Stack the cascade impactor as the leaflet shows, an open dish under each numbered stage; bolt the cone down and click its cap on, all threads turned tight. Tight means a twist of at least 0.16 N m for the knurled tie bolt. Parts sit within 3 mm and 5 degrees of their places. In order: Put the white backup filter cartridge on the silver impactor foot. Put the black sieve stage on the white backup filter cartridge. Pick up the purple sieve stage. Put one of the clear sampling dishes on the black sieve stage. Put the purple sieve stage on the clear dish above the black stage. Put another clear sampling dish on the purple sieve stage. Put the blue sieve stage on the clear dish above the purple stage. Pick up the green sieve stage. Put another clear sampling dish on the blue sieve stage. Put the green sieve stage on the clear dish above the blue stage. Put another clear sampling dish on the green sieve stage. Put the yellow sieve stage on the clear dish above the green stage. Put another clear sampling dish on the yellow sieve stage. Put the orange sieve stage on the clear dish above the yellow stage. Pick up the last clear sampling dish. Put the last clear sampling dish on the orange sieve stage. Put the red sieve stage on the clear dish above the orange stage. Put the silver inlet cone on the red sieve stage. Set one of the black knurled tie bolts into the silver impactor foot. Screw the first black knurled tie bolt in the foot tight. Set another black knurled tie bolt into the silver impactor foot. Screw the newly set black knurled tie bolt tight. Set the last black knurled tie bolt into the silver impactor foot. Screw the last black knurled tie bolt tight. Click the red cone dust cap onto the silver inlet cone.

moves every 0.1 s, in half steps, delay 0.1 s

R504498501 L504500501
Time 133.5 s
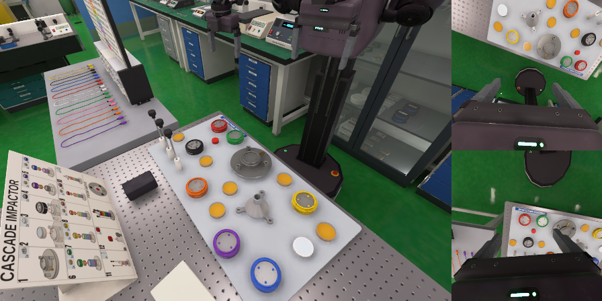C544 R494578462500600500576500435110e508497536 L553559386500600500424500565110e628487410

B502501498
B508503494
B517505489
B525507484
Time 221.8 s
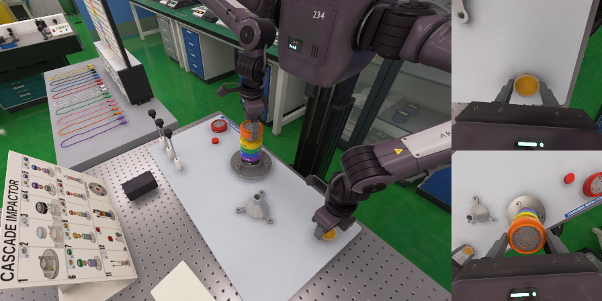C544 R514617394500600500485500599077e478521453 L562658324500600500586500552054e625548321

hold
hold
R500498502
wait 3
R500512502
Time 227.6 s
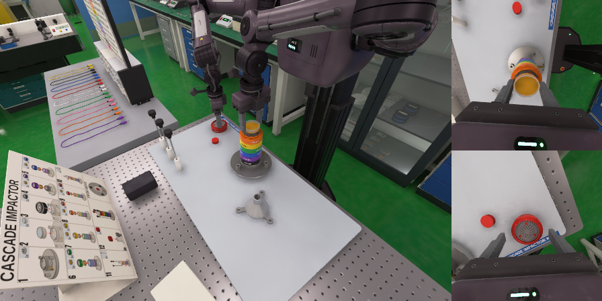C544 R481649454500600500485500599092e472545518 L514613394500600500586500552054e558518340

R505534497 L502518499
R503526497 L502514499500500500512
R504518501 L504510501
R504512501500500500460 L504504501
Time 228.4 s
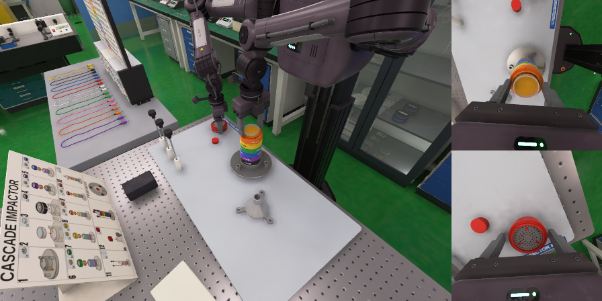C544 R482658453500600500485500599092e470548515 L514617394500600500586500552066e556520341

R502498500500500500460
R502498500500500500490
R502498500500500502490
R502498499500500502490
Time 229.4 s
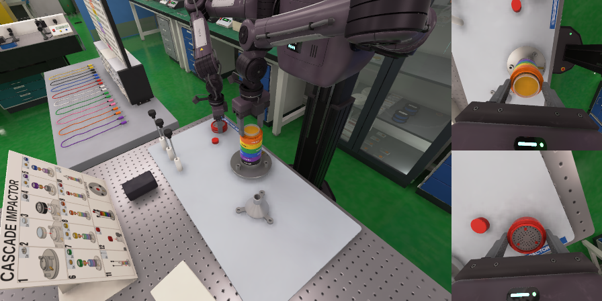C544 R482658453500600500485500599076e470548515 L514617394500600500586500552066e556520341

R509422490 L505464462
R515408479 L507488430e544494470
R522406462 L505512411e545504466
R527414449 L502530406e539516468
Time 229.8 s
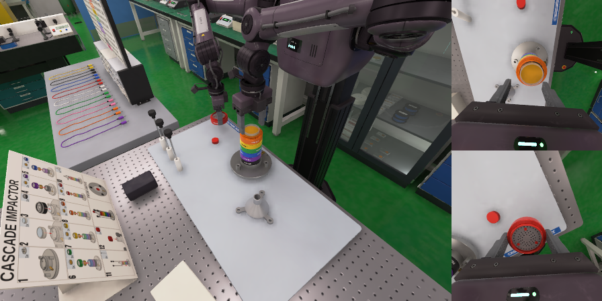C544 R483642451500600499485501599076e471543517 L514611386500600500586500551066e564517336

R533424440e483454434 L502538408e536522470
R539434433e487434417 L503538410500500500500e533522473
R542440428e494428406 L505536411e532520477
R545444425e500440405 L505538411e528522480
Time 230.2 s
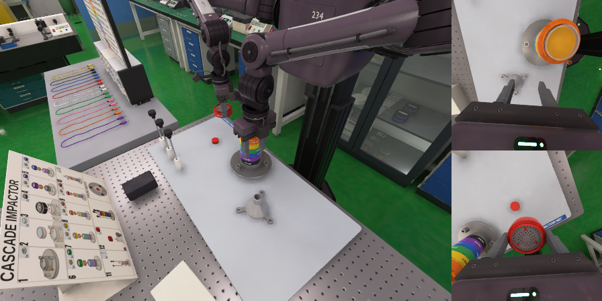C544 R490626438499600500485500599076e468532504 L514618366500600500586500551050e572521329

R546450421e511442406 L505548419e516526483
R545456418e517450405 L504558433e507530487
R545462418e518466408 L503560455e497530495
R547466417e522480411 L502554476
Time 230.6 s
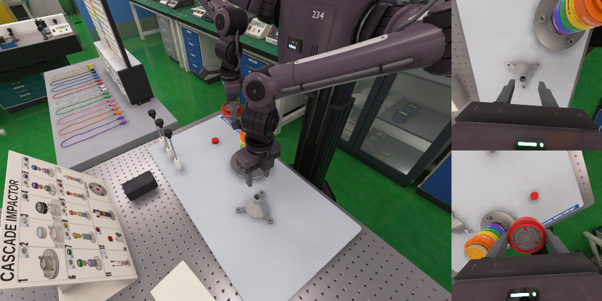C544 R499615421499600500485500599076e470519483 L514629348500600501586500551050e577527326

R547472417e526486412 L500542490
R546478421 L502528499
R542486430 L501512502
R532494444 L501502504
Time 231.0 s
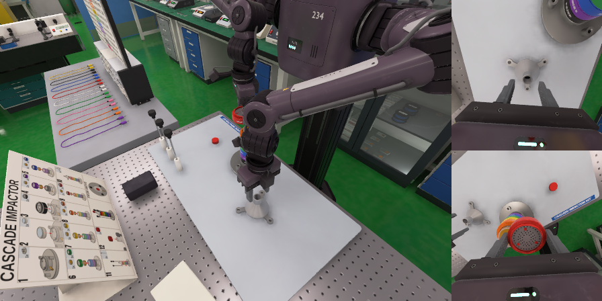C544 R509609402500600500485500599076e476515463 L515639344500600500586500551050e576531325

R520506468 L501498504
R509516488
R500514500
R499506504
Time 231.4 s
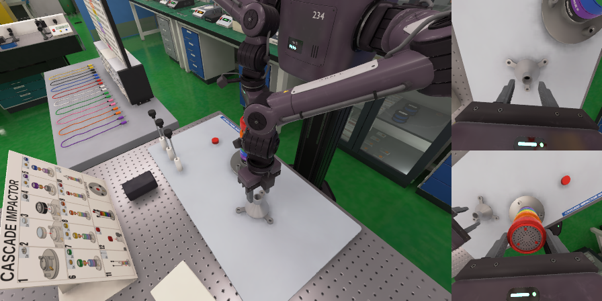C544 R514610393500600500485500599076e479516454 L515640344500600500586500552050e576532325

hold
hold
hold
hold
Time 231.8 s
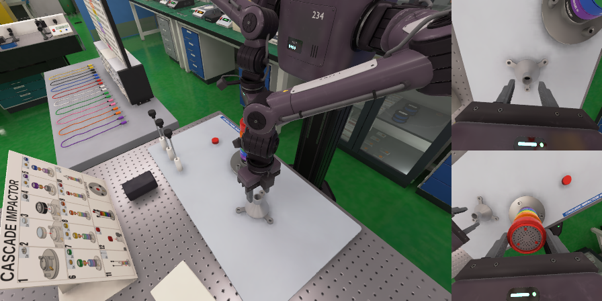C544 R514611393500600500485500599076e479517454 L515640345500600500586500552050e576532325

R499498504 L499498504
R499500506 L497498505
L499498506
R501498504
hold
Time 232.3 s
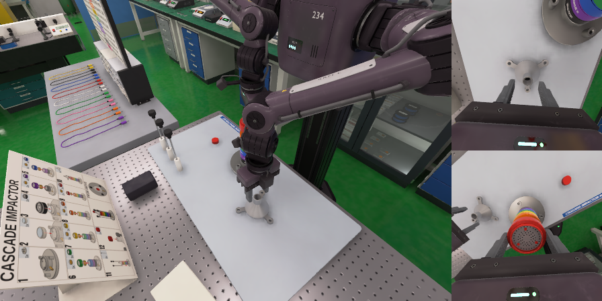C544 R514611394500600500485500599076e479517454 L514640345500600500586500552050e575532325

hold
R501510504 L501514504
R501522504 L502530507
R500524502 L502532507
R500518502 L501524504
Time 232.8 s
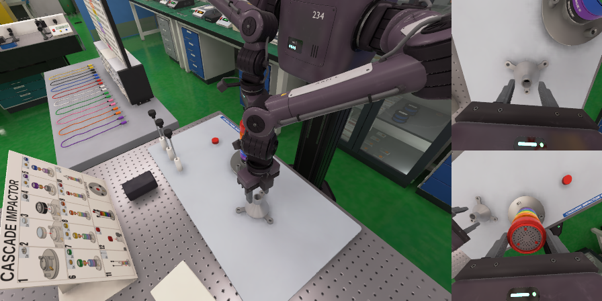C544 R514614394500600500485500599076e479518454 L515643346500600500586500552050e574534325

R501512504 L503518503
R501510504500500500513 L503510503500500500460
R501506502 L501506502500500500460e496516499
R501502502 L500502502498500500460e496514499
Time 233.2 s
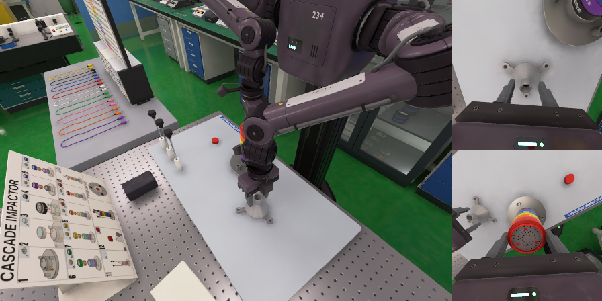C544 R514617394500600500485500599076e478520453 L515647346500600500586500552050e573536325

Le496504501
L501500502500500500460
L501498504500500500469
hold
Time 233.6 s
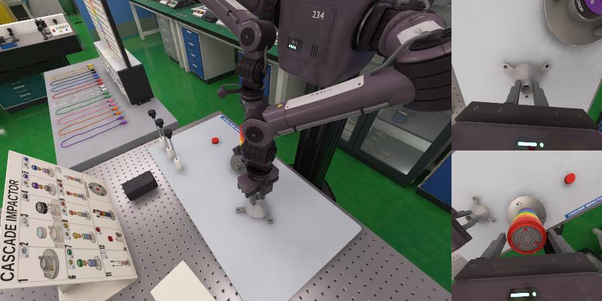C544 R514618394500600500485500599089e478520452 L514648346500600500586500552024e573537325

hold
hold
R500470502 L501470502500496500500
R493444502 L501438502500494500500
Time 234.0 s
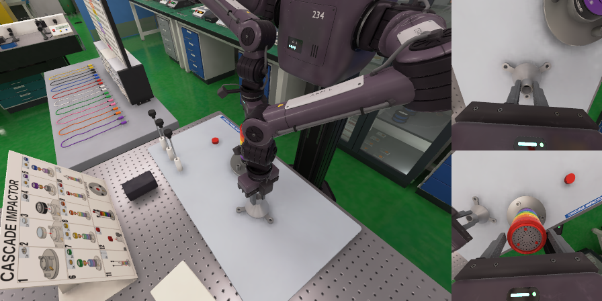C544 R514617394500600500485500599089e478520452 L515648346500600500585500552024e573537325

R458444502e498468534 L500408502500490502500
R421460501e494476540 L501392504500488500500e522450503
R399472500e491488537 L501386506500486498500e519446507
R391480500e491494529 L500388510500486498500e517450508
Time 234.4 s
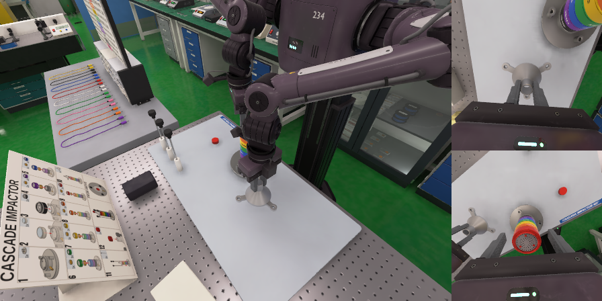C544 R502607393500600500485500599089e478514459 L515627346500600500581500558024e579529324

R387484497e493496519 L499392522500486500500e510444517
R391484498e497498512 L500396541500484500500e502434527
R393482499e501498504 L500408566500482500500e491430537
R395482499e503500495 L500426584500480500500e480442538
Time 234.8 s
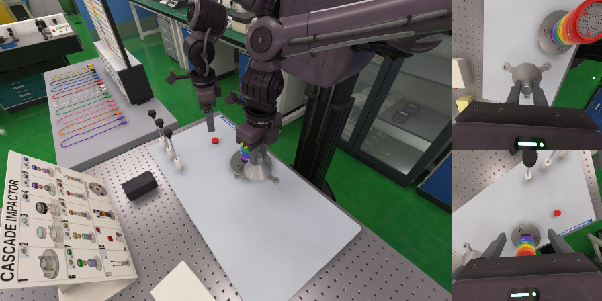C544 R477603392500600500485500599089e476513464 L514604352500600500573500568024e582516328

R405484500e503502486 L499446598500480500500e471448542
R422488500e504504483 L499462605500480498500e461462542
R445492499e504504483 L498478609500482498500e452480538
R465494500 L500492609500482500500e446492534
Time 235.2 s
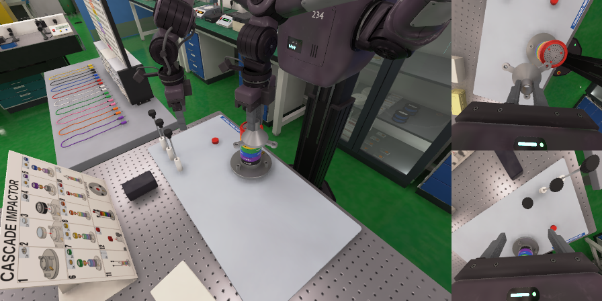C544 R458600392500600500485500599089e477513463 L514594373500600499562500578024e578505336

R485496501 L501502597502484500500e447500530
R498498501 L501510581502486500500e453506526
L500518549e465510518
L501524523500496500500
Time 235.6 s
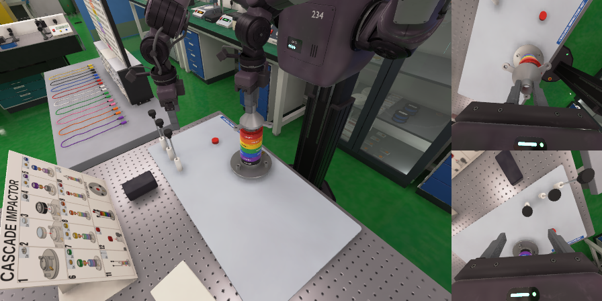C544 R454600392500600500485500599089e477513462 L514595393500600499553500585024e567503343

L501516504
L502506500
hold
R503498503
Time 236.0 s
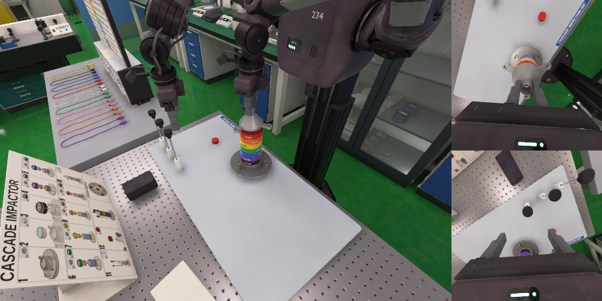C544 R454600391500600500485500599089e477513462 L514598394500600500552500585024e564505344

hold
hold
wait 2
R504498501 L502500499
hold
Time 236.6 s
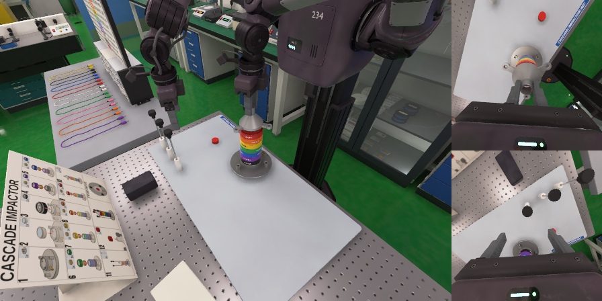C544 R454600392500600500485500599089e477513462 L514598394500600500552500585024e564505344

R504498501
R504500501 L504498501
hold
hold
L502508500
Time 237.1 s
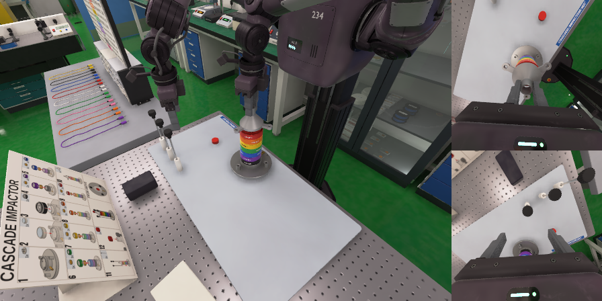C544 R455600391500600500485500599089e477513462 L514599394500600500552500585024e564505344

L502516500
L503516503
L501514502500500500511
L502510500
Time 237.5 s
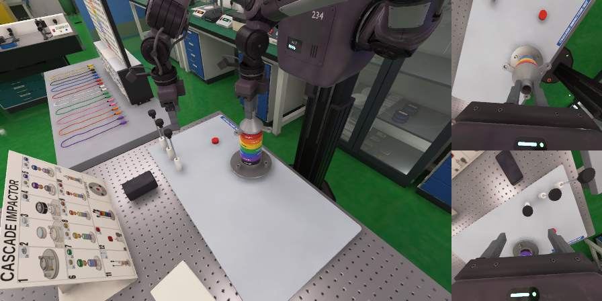C544 R455600391500600500485500599089e477513462 L514602394500600500552500585024e563507344

hold
hold
hold
hold
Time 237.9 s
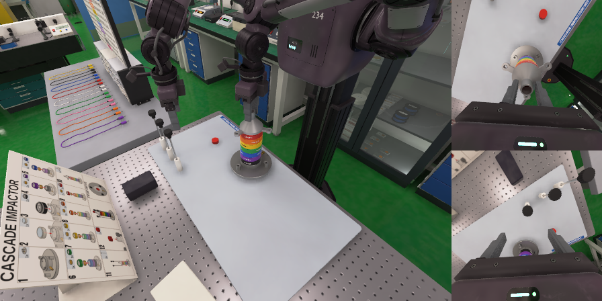C544 R455600391500600500485500599089e477513462 L514603394501600500552500585035e562508344

hold
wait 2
R496492501500494500460 L504474501
R487488501500486500460 L504446499
R477504501500478500460 L508426492e536464503
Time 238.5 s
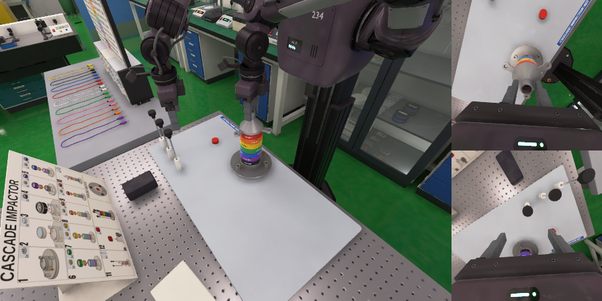C544 R454599391500600500483500599089e478513462 L514601394501600500552500585035e563507344

R467522500500476500500 L515424479e554450507
R465528502500478500500 L530458452e567468487
R471524501500482500468 L543500424e569500461
R482518500500486502500 L551520409500500500500e570520451
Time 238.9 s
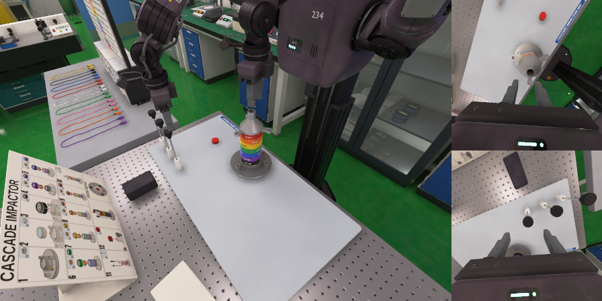C544 R447603392500600500467500594064e478515459 L517587388500600500552500585035e575498343

R488512499500490502500 L553520408e573524454
L552518412e573526460
L552518414e573530464
L550520413e572532468
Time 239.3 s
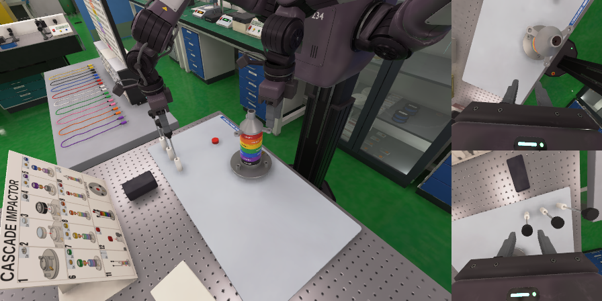C544 R444606391500600501460500592046e478516457 L528592368500600500552500585035e592503333

L550518413e570534476
L549518415e564536481
L547518417e562536484
L541516426e550534488
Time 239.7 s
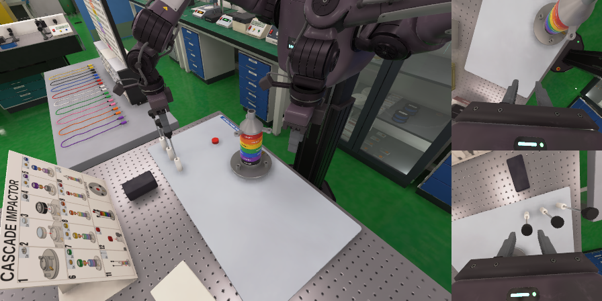C544 R444606391500600500460500592046e478516457 L539596349500600501552500585035e609512327

L536512439e539528493
L524508459498500500500
L514504475
L507500489
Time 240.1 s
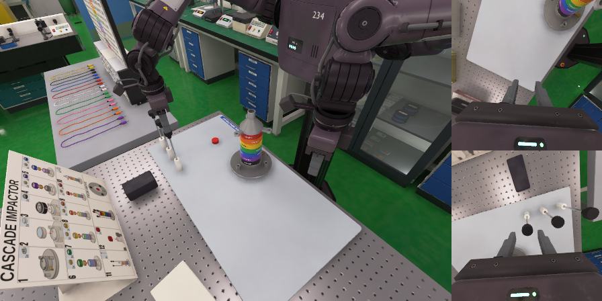C544 R444606391500600500460500592046e478516457 L546600335500600501553500585035e619519325

L502498499
L501498502
L501498502
hold
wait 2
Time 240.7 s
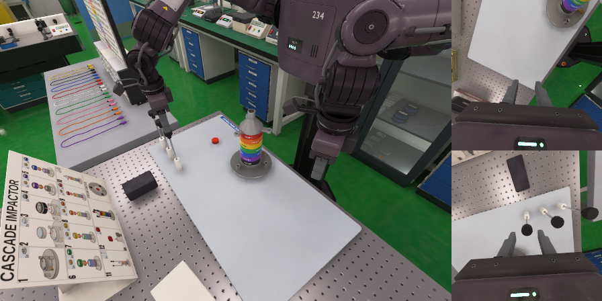C544 R444606391500600500460500592046e478516457 L547600333500600500552500585035e620520325

L499496506
hold
L501498504
R501498504
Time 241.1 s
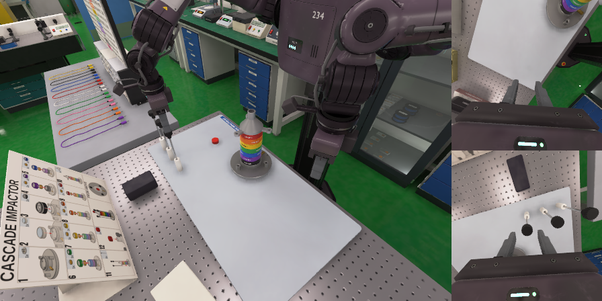C544 R444606391500600500460500592046e478516457 L547600333500600500552500585035e620519325

hold
R501506504
R501522504
R501530504
R501526502498500500500
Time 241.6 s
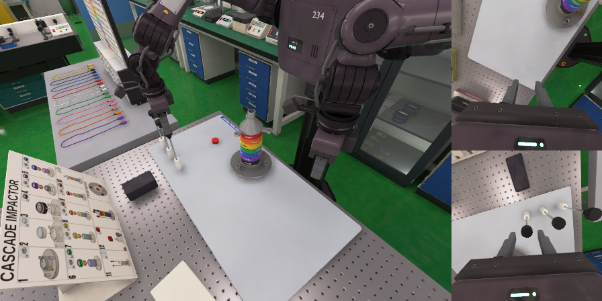C544 R444609391500600501460499592046e477517457 L547600333500600500552500585035e620519325

R503520503
R503514505
R501508504500500500460
R501504502500500500460
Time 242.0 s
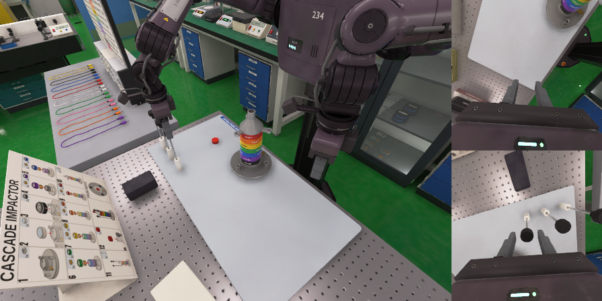C544 R444613391500600500460500592046e476520458 L547600333500600500552500585035e620519325

R501502502500500500460
hold
R501500504500500500465
hold
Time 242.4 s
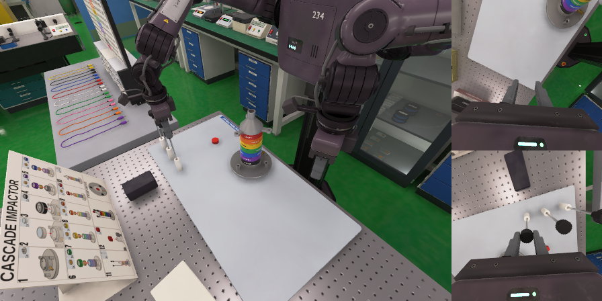C544 R444614391500600500460500592027e476520457 L547600333500600500552500585035e620519325

hold
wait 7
R501472502
R501442504
R501416504
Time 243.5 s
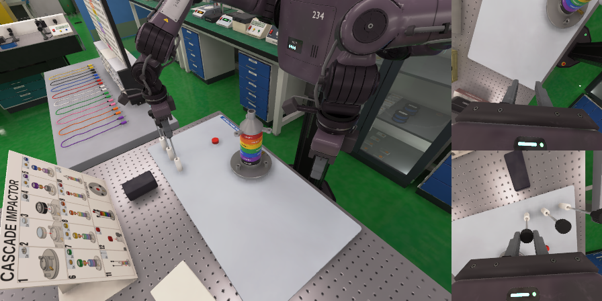C544 R444612391500600500460500592026e476519457 L547600333500600500552500585035e620519325

R503402503500498500500
R513396499500486500500
R526404494500472500500
R546424487500466500500
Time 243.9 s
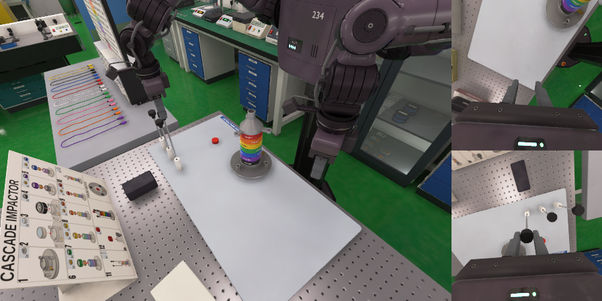C544 R445592391500600500456500590026e481510458 L547600333500600500552500585035e620519325

R562442482500466500500
R576456477500464500500e538462489
R584466475500464500500e540464489
R588470476500464500500
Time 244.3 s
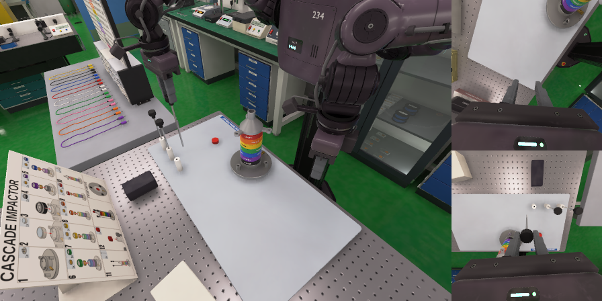C544 R458578386500600500434500575026e489500457 L547600333500600500552500585035e620519325

R587470480500464498500
R588468486500464498500
R587468490498464500500
R587468497498464500500
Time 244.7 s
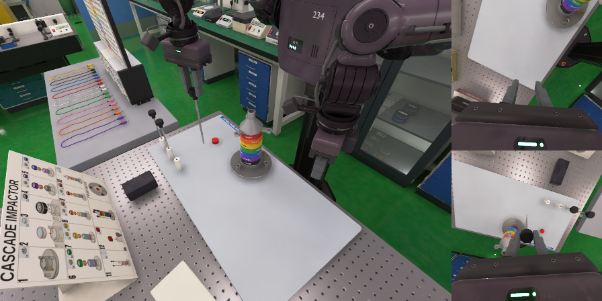C544 R477571381500600500416500554026e496494456 L547600333500600500552500585035e619519325

R588468503500464498500
R589468507500464498500
R588468511500466500500
R588468517500464500500
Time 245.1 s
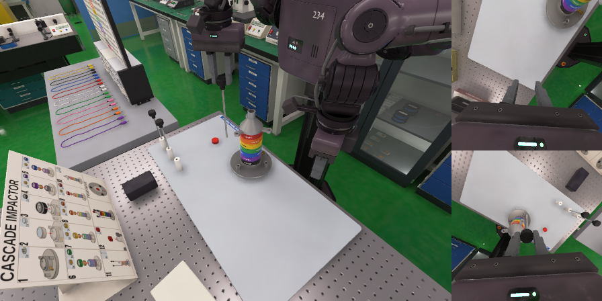C544 R496565381500600500404500529026e502488459 L547600333500600500552500585035e619519325

R587466521500464500500
R587466523500464498500
R583472524500466498500
R569492521500472500500
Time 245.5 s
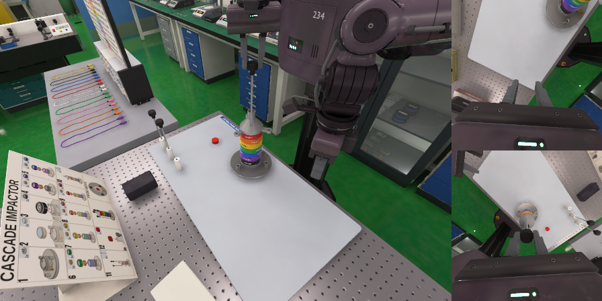C544 R515557384500600500400500502026e508483462 L547600333500600500552500585035e619519325

R552514517500480500500
R530524511500488498500
R511526505
R501520502
